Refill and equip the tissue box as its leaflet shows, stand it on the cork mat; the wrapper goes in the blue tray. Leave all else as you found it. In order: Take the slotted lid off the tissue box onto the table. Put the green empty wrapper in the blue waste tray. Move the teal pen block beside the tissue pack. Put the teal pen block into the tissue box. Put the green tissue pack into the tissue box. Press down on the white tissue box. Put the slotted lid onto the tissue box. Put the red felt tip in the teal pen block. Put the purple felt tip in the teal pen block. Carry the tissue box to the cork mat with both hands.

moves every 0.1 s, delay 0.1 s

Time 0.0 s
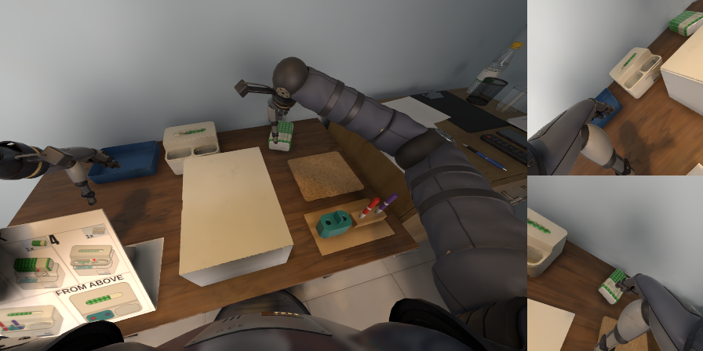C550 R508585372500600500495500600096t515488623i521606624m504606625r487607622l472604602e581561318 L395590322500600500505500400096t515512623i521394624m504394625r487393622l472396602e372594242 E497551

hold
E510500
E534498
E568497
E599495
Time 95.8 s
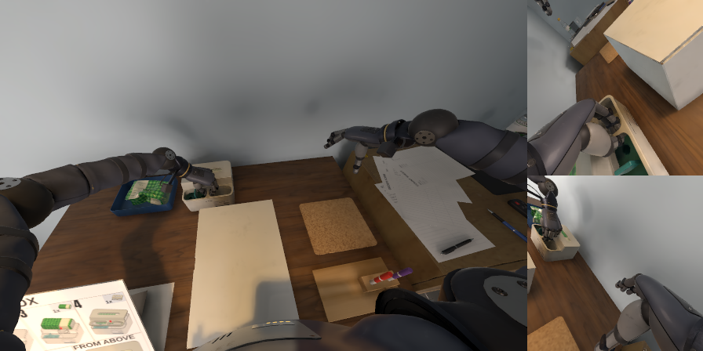C548 R560592353490598514443482580096t515488623i521606624m504606625r487607622l472604602e633551267 L442646357494600505401495488004t516463625i523444624m507445625r491460560l479461554e392562291 E489549

Re500498500
Re500499500
Re499500501
Re500500500
Re500500500
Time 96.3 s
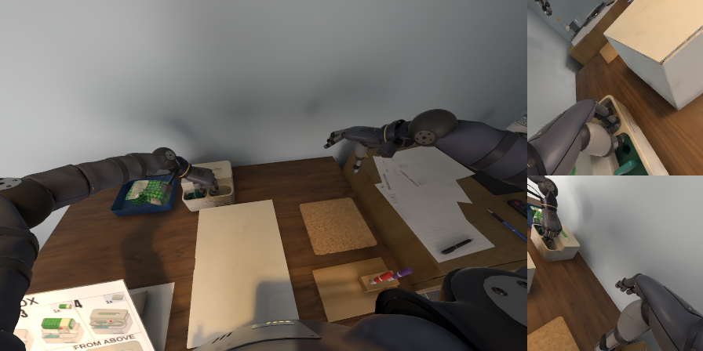C548 R560593353490598514443482580096t515488623i521606624m504606625r487607622l472604602e633551267 L442646357494600505401495488004t516463625i523444624m507445625r491460560l479461554e392563291 E489549

Re500500500
Re500500500
Re500500500
Re500500500
Re500500500
Re500500500
Re500500500
Re500500500
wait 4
Ri501500500m501500500r500484501l500495502
Ri502500500r500456492l502471507
Ri502500500m502500500r502438465l506442491
Rr503452448l507441463
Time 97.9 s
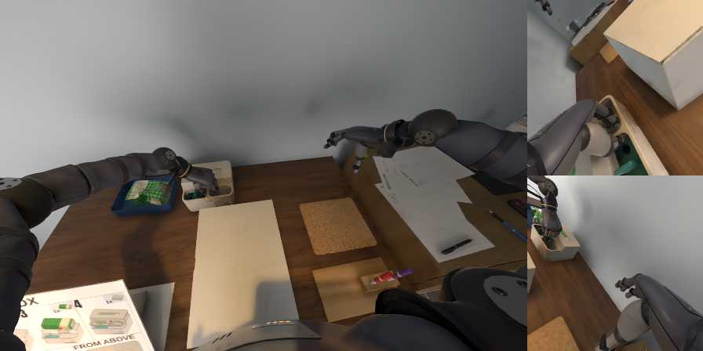C548 R560592353490598514443482580096t515488623i522605624m505606625r487575619l473586608e633551267 L442646357494600505401495488004t516463625i523444624m507445625r491460560l479461554e392563291 E489549

Rr502478457l505467455
Rl501493468
Rr500500495l500501489
R501500499t500502501i501496501m500498500r500501496l500500495 Lt501484494i499507497m499509495
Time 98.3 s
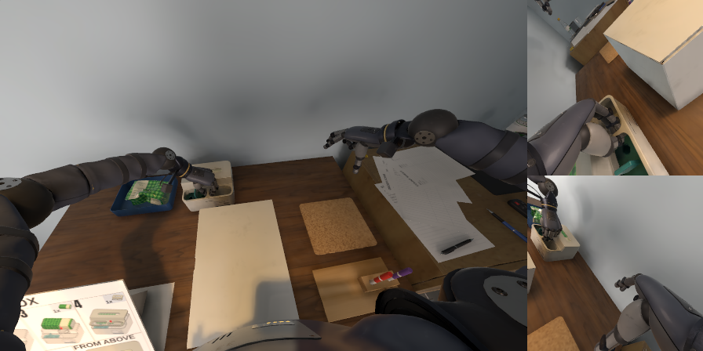C548 R560592353490598514443482580096t515488623i523606624m506606625r490540570l478539564e633551267 L442646357494600505401495488004t516463625i523444624m507445625r491460560l479461554e392563291 E489549

R505505486499494499500t500511501i501486501m500489500 L500501500t500493498i499503499m499504498
R510512468499486498500t500511501i500486501m500488500 L500502500t500501500i500499500m500499500
R514516459499482498500t500514501i500489500m500488500r500500499 Lt500502500i500498500m500498500
R514516457498481498500t500512500i500489500m500488500 L500500499t500503500i500497500m500497500
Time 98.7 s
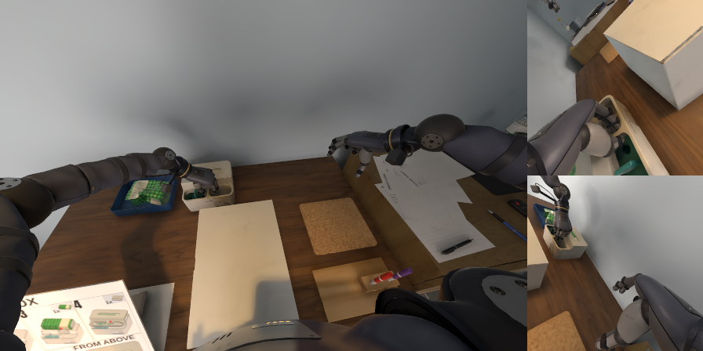C548 R563596344490599512433484572081t515498624i524592626m506596625r490541566l478539560e635544257 L442647357494600505401495488007t516465625i523443624m507444625r491460560l479461554e392563291 E489549

R514516458497481498500t500512500i500489500m500488500 Lt500503500i500496500m500496500
R513517458497481498500t500512500i500489500m500488500 L499498501t500510500i500489501m500489500r500500502l500500502
R514517458498481498500t500511500i500488500m500488500 L499485500t499517500i500481501m500482500r500499503l500500504
R514516457498481498500t500510500i500488500m500488500 L499468500t499523499i500475501m499479500r500500504
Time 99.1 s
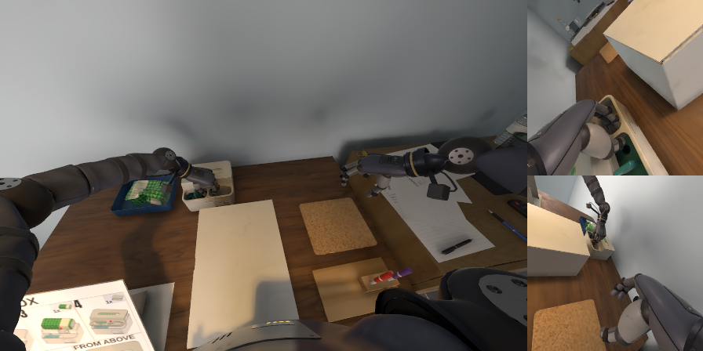C548 R569603325491599506415489551052t515513625i524579626m506581625r490540566l478539560e635537245 L442646357494600505401495488021t516471625i523435625m508436625r491460561l479461555e392561291 E489549

R514516457498481497500t500509500i500494500m500489500 L493462499500498499500t499524499i500474500m499476500r499499503l500500503
R514517457499481497500t500508500i500495500m500495500e497497478 L483465498500496498500i500484500m499483500r499500502
R513517457499481497500t500503500m500496500 L468473499500492496500i500494500r500500502l500500501
R512516457499481497500i500499500m500499500 L454480498500488495500
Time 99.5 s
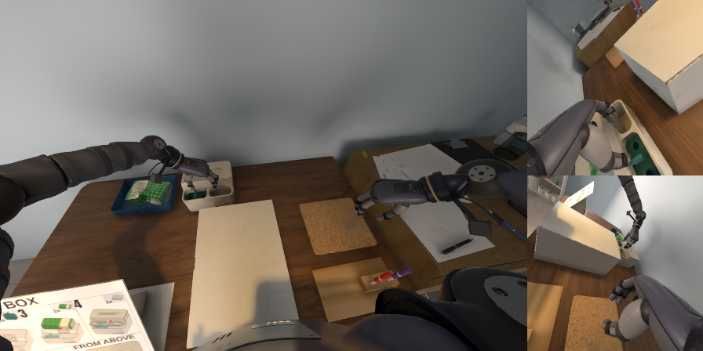C548 R575610307493600503404493526031t515523625i524569626m506570625r490540566l478539560e633535235 L437631357496600505401497484074t515497624i523407626m507410625r490460564l478461559e384553285 E489549

R513516457499481497500t500504499i500497499m500496499r500500499l501500499 L447484497499486494500
R514516458499481496500t500502500i500500499m500499500r501500500 L445484498500486494500r500500501
R514516458499481496500r501500500 L446485498501486494500
R514516459499481497500i500501500r500500501 L447485498501486495500
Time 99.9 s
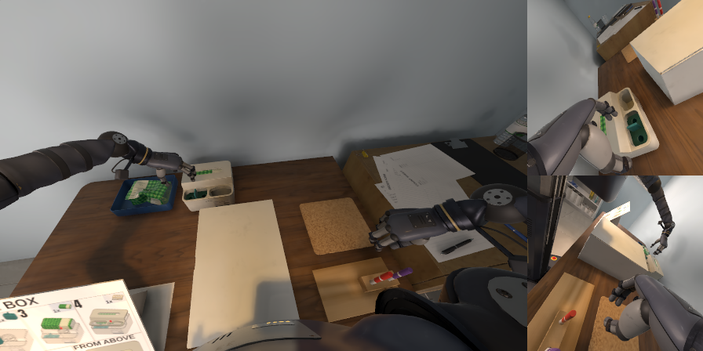C548 R581617288498600501400498498026t515526624i524567625m506567625r490540566l479539559e631531227 L415623356504600505407505464076t515499624i523408626m506408625r490460566l478461559e375553273 E489549

R509511472499487498500r499500500 L447485497501486495500
R503504488 L446485497501486495500
L446486497501486495500
L448486497502487495500
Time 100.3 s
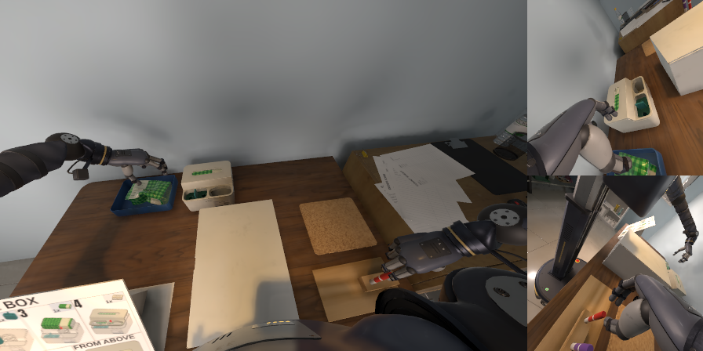C548 R584621278500600500401500484027t515525625i524568625m506567625r490540566l479539559e630529225 L392617355510599508417513446076t515499624i523408626m506408625r490460566l478461559e369553264 E489549

L465490498502491496500
L486496499
hold
R501501501
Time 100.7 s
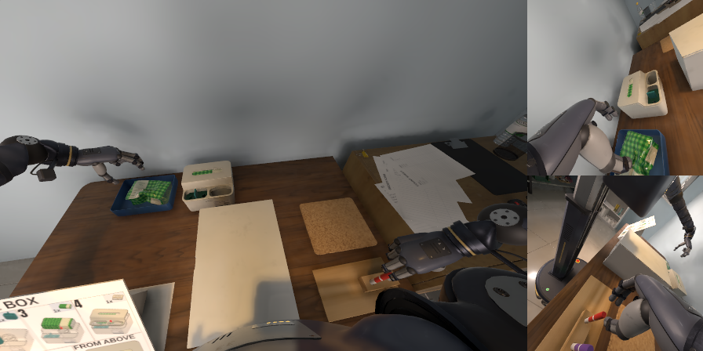C548 R584621278500600500401500484027t515525625i524568625m506567625r490540566l479539559e630529225 L380613355514598512424518437076t515499624i523408626m506408625r490460566l478461559e368554262 E489549

hold
hold
R500514500
R501528501
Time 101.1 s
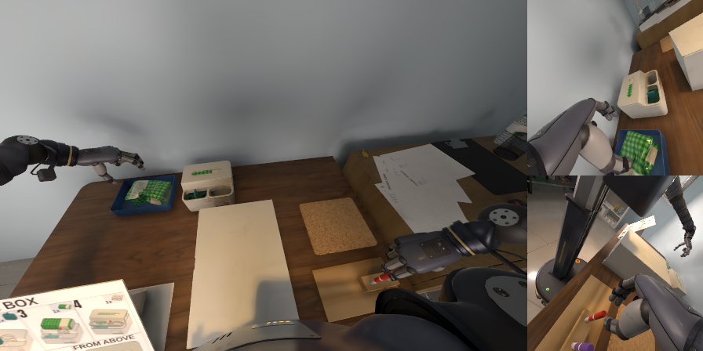C548 R584622279500600500401500484027t515525625i524568625m506567625r490540566l479539559e631530227 L380614355514598512424518438076t515499624i523408626m506408625r490460566l478461559e368554262 E489549

R501533501
R501529501
R500518500
hold
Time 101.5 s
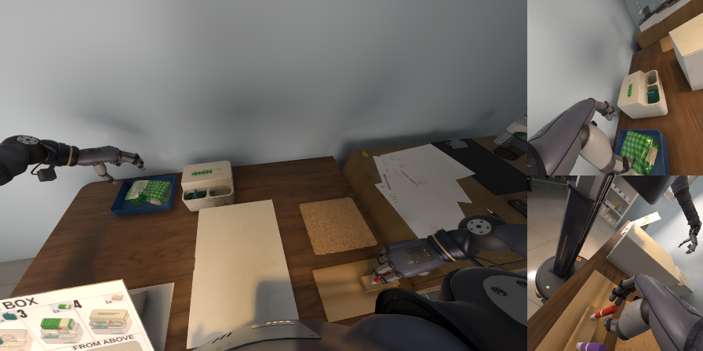C548 R584635279500600499401500484027t515525625i524568625m506567625r490540566l479539559e633534234 L380613355514598511424518438076t515499624i523408626m506408625r490460566l478461559e367554261 E489549

hold
hold
hold
hold
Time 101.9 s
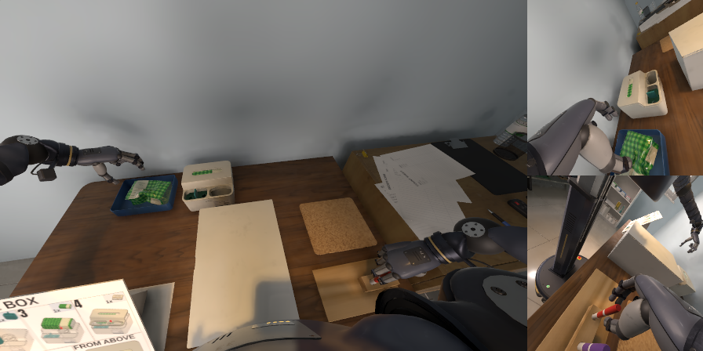C548 R584635279500600500401500484027t515525625i524568625m506567625r490540566l479539559e633534234 L380614355514598512424518438076t515499624i523408626m506408625r490460566l478461559e368554262 E489549

Rt500506500i500497501m500495500
hold
Rt500506500i500496500m500495500
Rt500505500i500493500m500495500
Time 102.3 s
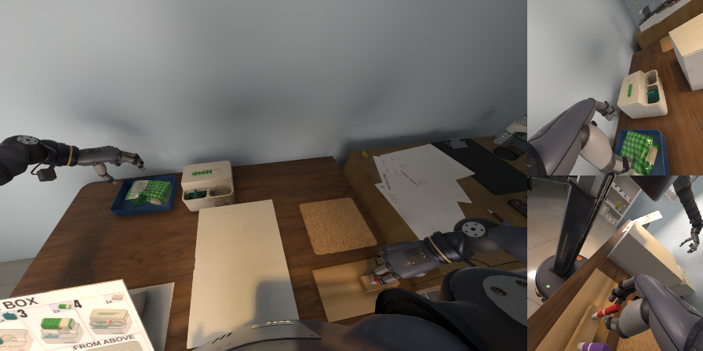C548 R584635279500600500401500484019t515530625i524565626m506563625r490540566l479539559e633534234 L380614355514598512424518438076t515499624i523408626m506408625r490460566l478461559e368554262 E489549

Rt500505500m500495500
Rt500505500i500494500m500495500
Rt500505500i500493500m500495500
Rt499500500i500493500m500499500
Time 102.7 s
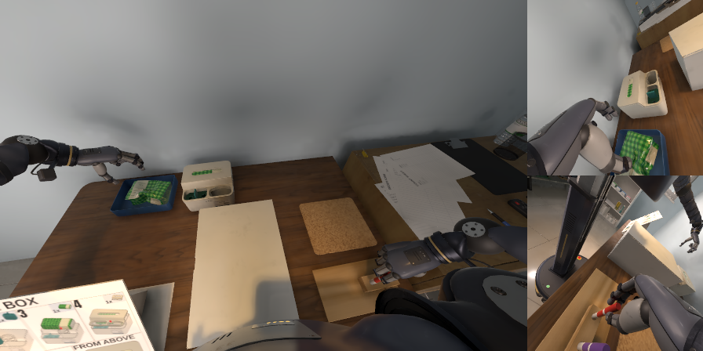C548 R584635279500600500401500484009t515535625i524559626m506558626r490540566l479539559e633534234 L380614355514598511424518438076t515499624i523408626m506408625r490460566l478461559e368554262 E489549

Rt500504499i499498499m500498499
Rt500509497i499498498m500497498r500500498l500500498
Rt501508497i499500498r500500497
Rt501506498m500498499l500500497
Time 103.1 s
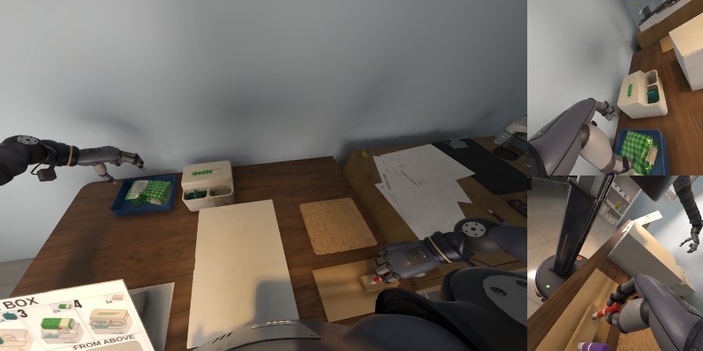C548 R584635279500600500401500484007t515535625i524557626m506558626r490540565l479539558e633534234 L380614355514598511424518438076t515499624i523408626m506408625r490460566l478461559e368554262 E489549

Rr500500497
Rm500497499r500501498l500501498
Rr500501498
R500492500
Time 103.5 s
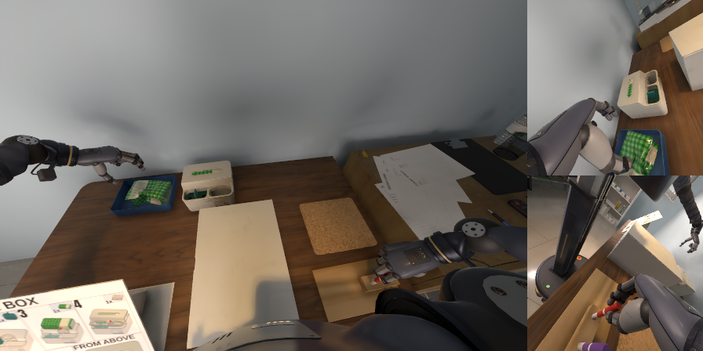C548 R584635279500600500401500484007t515536624i524558625m506558626r490540562l478540556e633534234 L380614355514598511424518438076t515499624i523408626m506408625r490460566l478461559e368554262 E489549

R500479500
R498468502i499497500l501500499
R493465507r500501499
R484471517500502500500t500506498i499496499m500496498 L500500500
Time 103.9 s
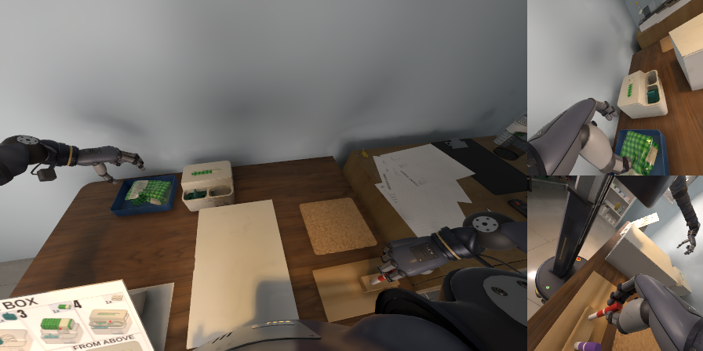C548 R584625280500600500401500484007t515536624i524558626m506558626r490541561l479540555e631531228 L380613355514598512424518438076t515499624i523408626m506408625r490460566l478461559e368554262 E489549

R474484531500504500500r500501499
R467493540500504500500r500500499
R465496542500504500500i500497499l500501499
R464495542500504500500
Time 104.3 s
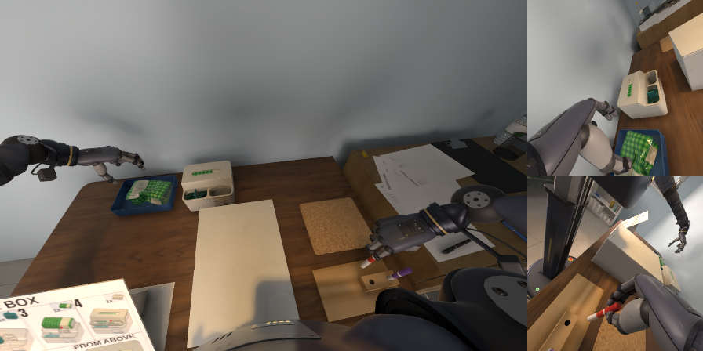C548 R572618293500600500401500488007t515535624i524557626m506557625r490542560l479540554e634538243 L380614355514598511424518438076t515499624i523408626m506408625r490460566l478461559e368554262 E489549

R464494541500504501500
R464494541501505501500
R464495542501505500500
R464495542501504500500
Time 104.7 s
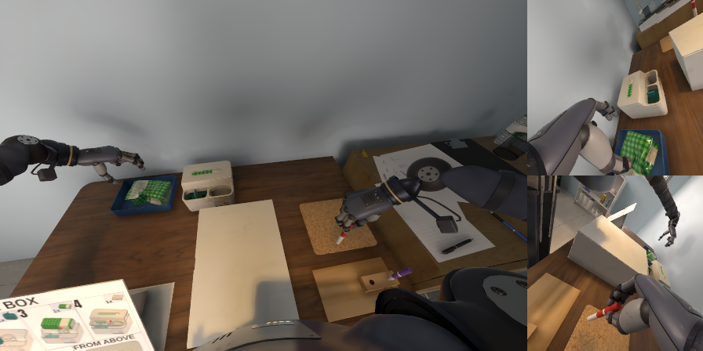C548 R557616311500600500400500495007t515535624i524557626m506557625r490541559l479541553e634551265 L380613355514598512424518438076t515499624i523408626m506408625r490460566l478461559e368554262 E489549

R463495540500504500500
R462495537500505500500e481520547
R461495535501505500500e477517545
R460495532501504500500e474515543
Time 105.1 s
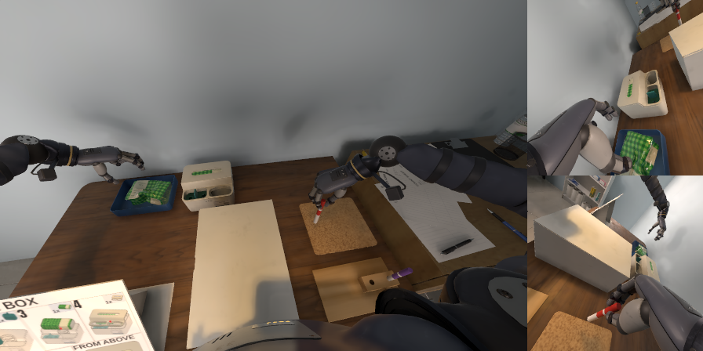C548 R541614328500600499400500501007t515535624i524557626m506557625r490541559l479541553e625560285 L380614355513598511424518438076t515499624i523408626m506408625r490460566l478461559e368553262 E489549

R459496529501504500500
R458495527501504500500
R457495525501504501500
R455495523501505501500
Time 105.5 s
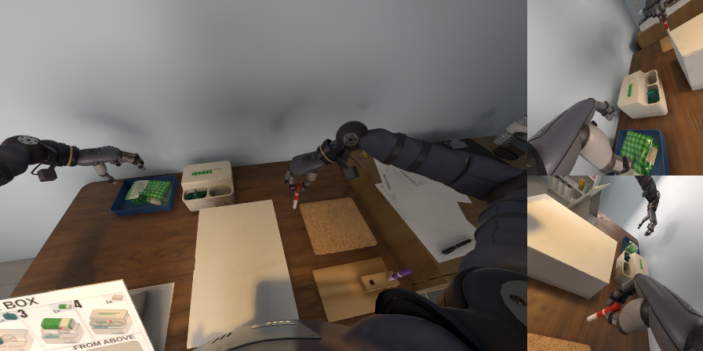C548 R523612341500600499400500507007t515535624i524557626m506557625r490541559l479541553e612566302 L380614355513598511424518438076t515499624i523408626m506408625r490460566l478461559e368554262 E489549

R454495520501505500500
R453494517501504500500e462501530
R452495515500504500500e461500527
R451495513500504500500e459498525
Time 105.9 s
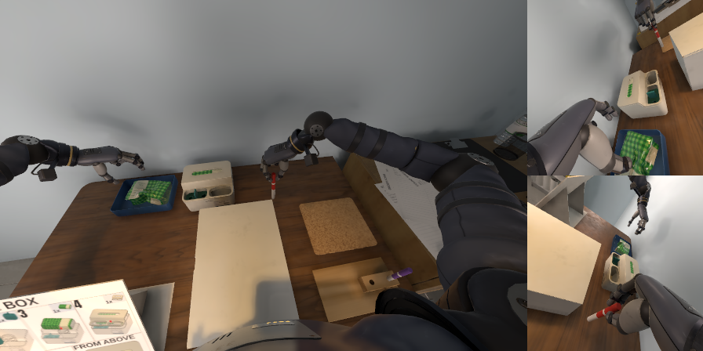C548 R503610350500600500401500514007t515535624i524557626m506557625r490541559l479541553e595567316 L380614355513598511424518438076t515499624i523408626m506408625r490460566l478461559e368554262 E489549

R450495510501504501500
R449495507501505501500
R447495505501505500500
R446495503501504500500
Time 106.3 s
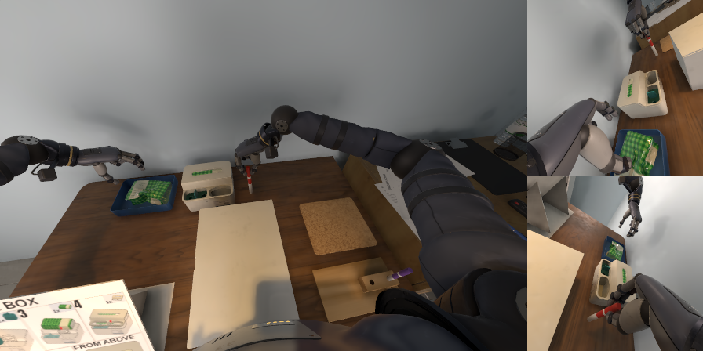C548 R481608354500600499402500521007t515535624i524557626m506557625r490541559l479541553e576567324 L380614355513598511424518438076t515499624i523408626m506408625r490460566l478461559e368554262 E489549

R445495501501504500500t501506499
R445495501500504501500e450494508
R446495500500504501500e449492505
R446495501501505500500
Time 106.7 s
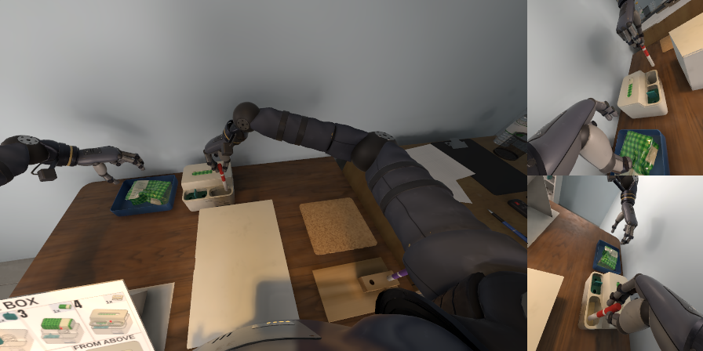C548 R457606355500600499403500526007t516535625i524557626m506557625r490541559l479541553e554564328 L380614355514598511424518438076t515499624i523408626m506408625r490460566l478461559e368554262 E489549

R446496501501505500500
R446496501501504501500
R448497500501504501500e447487490
R458505500500504500500e458487488
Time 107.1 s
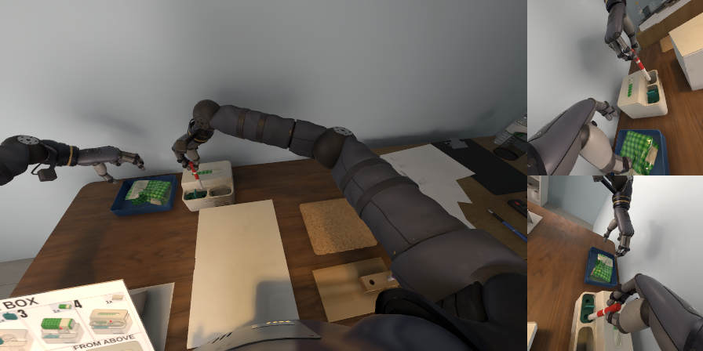C548 R437604355500600500405500532007t516535625i524557626m506557625r490541559l479541553e536562327 L380614355514598511424518438076t515499624i523408626m506408625r490460566l478461559e368554262 E489549

R474516501e471498490
R489527501
R497533501
R501528501
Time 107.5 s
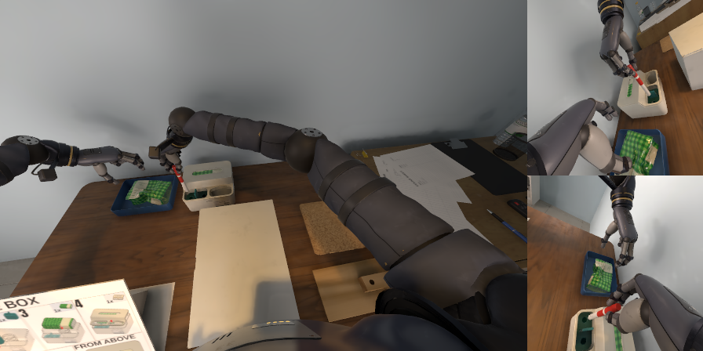C548 R424612356501600499406501535007t516535625i524557626m506557625r490541559l479541553e522563322 L380614355514598512424518438076t515499624i523408626m506408625r490460566l478461559e368554262 E489549

R501514500
hold
hold
hold
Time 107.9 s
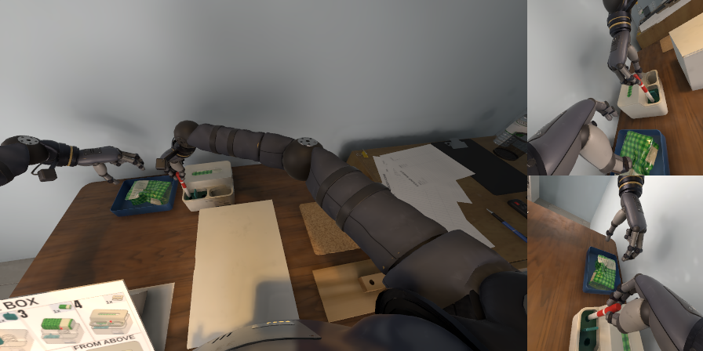C548 R424618356500600500406500535007t516535625i524557626m506557625r490541559l479541553e521566322 L380614355514598512424518438076t515499624i523408626m506408625r490460566l478461559e368554262 E489549

R501504500
R502508500
R501513500
R500514500
